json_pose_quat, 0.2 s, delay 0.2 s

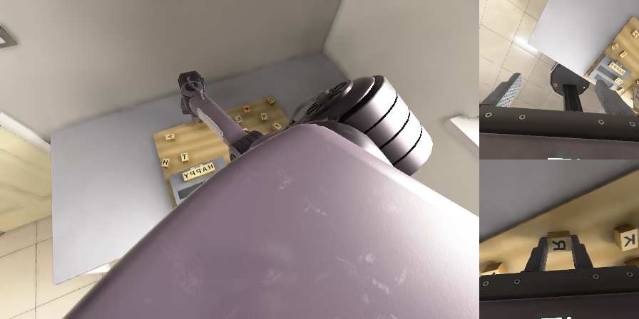R 564 -356 50, 0 0 -100, -73 -69 0, 33. L 546 191 542, 0 0 -100, 0 -100 0, 110. Base. Head -50 64. Camera 97 -49 759, 28 -34 -90, -77 -64 0
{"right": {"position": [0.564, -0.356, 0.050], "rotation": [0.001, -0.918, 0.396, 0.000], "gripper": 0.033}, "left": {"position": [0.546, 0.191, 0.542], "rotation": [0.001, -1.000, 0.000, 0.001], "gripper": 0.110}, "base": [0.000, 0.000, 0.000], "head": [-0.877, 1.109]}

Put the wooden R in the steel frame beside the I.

{"right": {"position": [0.540, -0.338, 0.079], "rotation": [-0.005, -0.972, 0.236, 0.003], "gripper": 0.020}, "left": {"position": [0.545, 0.191, 0.542], "rotation": [0.000, -1.000, 0.000, 0.000]}, "head": [-0.875, 1.109]}
